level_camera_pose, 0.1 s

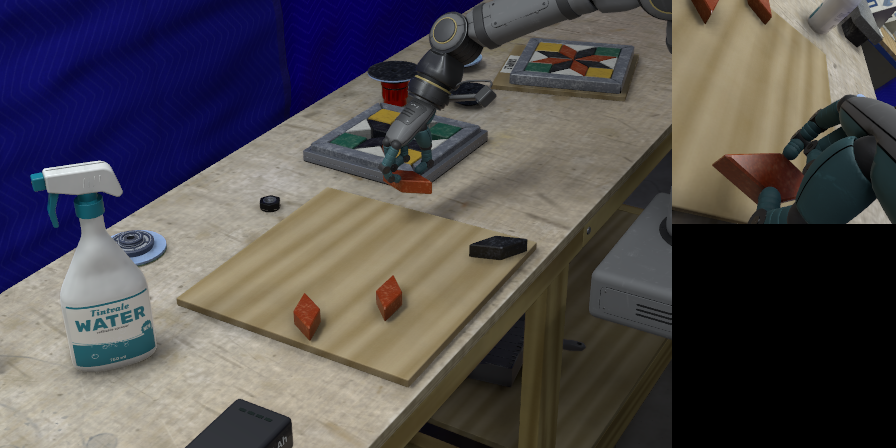R 75 730 1428, 1 100 -2, -83 0 -56, 17, tips 14 18 91, 14 58 92, 5 38 53. Base. Camera 802, -2 49 87, 100 4 0
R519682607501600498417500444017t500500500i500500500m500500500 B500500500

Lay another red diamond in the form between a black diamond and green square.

R520682623501600498422500438002t500507497i501491496
